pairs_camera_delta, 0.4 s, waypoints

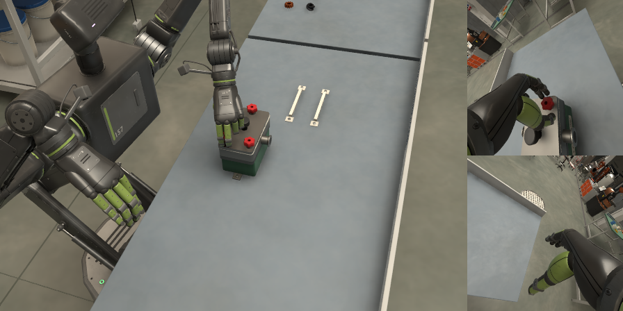R -228 85 967, 6 69 72, 88 31 -37, 96, tips 15 -12 123, 21 106 124, 4 106 125, -13 107 122, -28 104 102. L -24 -55 1391, 8 68 73, -7 -72 69, 40, tips 15 -19 124, 24 -74 125, 6 -74 125, -10 -40 66, -22 -39 59. Base. Camera 1092, -7 -69 -72

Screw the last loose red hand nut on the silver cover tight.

R: position x=+0 y=+0 z=+0 thumb thumb_x=+0 thumb_y=+0 thumb_z=+0 | L: position x=+1 y=-1 z=+0 rotation rx=-2.0 ry=-15.5 rz=-16.1 grip=+1 thumb thumb_x=+0 thumb_y=+1 thumb_z=+0 index index_x=+0 index_y=-1 index_z=+0 middle middle_x=+0 middle_y=+0 middle_z=+0 ring ring_x=+0 ring_y=+0 ring_z=+0 little little_x=+0 little_y=+0 little_z=+0 | base forward=+0 left=+0 turn_left=+0.0
